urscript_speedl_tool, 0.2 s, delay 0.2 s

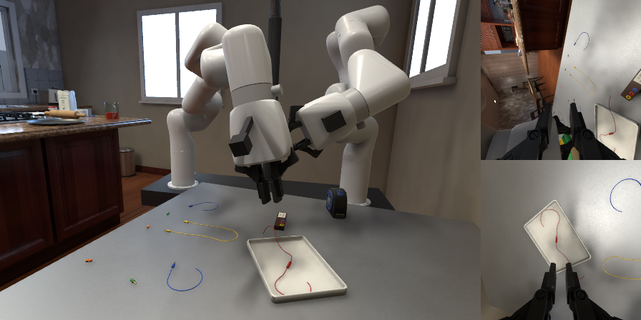R 56 161 489, 20 96 -21, -89 27 37, 14. L 101 99 629, -87 48 -6, 48 88 -2, 26. Camera 1113, 0 22 98, 100 -2 0

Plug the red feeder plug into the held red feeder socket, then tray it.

speedl(in_tool([0.000, 0.001, 0.000, 0.00, 0.00, 0.00]), a=5) # right
rq_move(215) # right
speedl(in_tool([0.001, 0.000, 0.000, 0.00, 0.00, 0.00]), a=5) # left
rq_move(181) # left
